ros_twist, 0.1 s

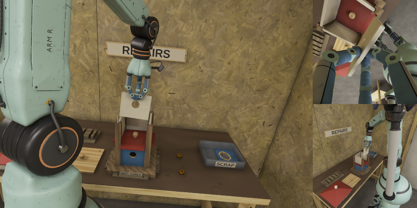R 330 -149 368, 3 7 -100, -100 0 -3, 3, tips 0 -15 147, 6 4 145, -5 4 146. Base. Camera -339 -224 610, 93 -1 -37, 3 -100 9

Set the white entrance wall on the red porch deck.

twist: {linear: {x: -0.005, y: 0.000, z: -0.044}, angular: {x: -0.04, y: 0.01, z: -0.02}}
gripper: {position: 0.003}
thumb: {thumb_x: 0.000, thumb_y: 0.000, thumb_z: 0.000}
index: {index_x: 0.000, index_y: 0.000, index_z: 0.000}
middle: {middle_x: 0.000, middle_y: 0.000, middle_z: 0.000}
cmd_vel: {linear: {x: 0.000, y: 0.000}, angular: {z: 0.00}}
